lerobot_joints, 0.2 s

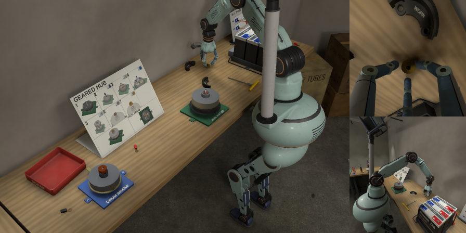R joints 11 45 87 2 41 55, 537 -109 34, -1 0 -100, 39 -92 0, 44, tips 0 -30 147, 26 15 147, -26 15 147. Torso joints 278. Base. Camera -687 1299 1133, 57 -53 -63, -69 -73 -1
{"j1.pos": 10.8, "j2.pos": 44.9, "j3.pos": 86.6, "j4.pos": 1.7, "j5.pos": 41.5, "j6.pos": 55.3, "grip.pos": 31, "thumb_x.pos": 0.0, "thumb_y.pos": -30.2, "thumb_z.pos": 146.7, "index_x.pos": 25.8, "index_y.pos": 15.1, "index_z.pos": 146.7, "middle_x.pos": -25.8, "middle_y.pos": 14.8, "middle_z.pos": 146.5, "t1.pos": 277.7, "forward.pos": 0.0, "left.pos": 0.0, "turn_left.pos": 0.0}

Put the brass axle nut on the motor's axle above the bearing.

{"j1.pos": 11.0, "j2.pos": 46.0, "j3.pos": 86.7, "j4.pos": 2.3, "j5.pos": 40.0, "j6.pos": 54.7, "grip.pos": 24, "thumb_x.pos": 0.0, "thumb_y.pos": -25.2, "thumb_z.pos": 146.7, "index_x.pos": 20.8, "index_y.pos": 12.1, "index_z.pos": 146.8, "middle_x.pos": -21.8, "middle_y.pos": 12.8, "middle_z.pos": 146.5, "t1.pos": 277.7, "forward.pos": 0.0, "left.pos": 0.0, "turn_left.pos": 0.0}
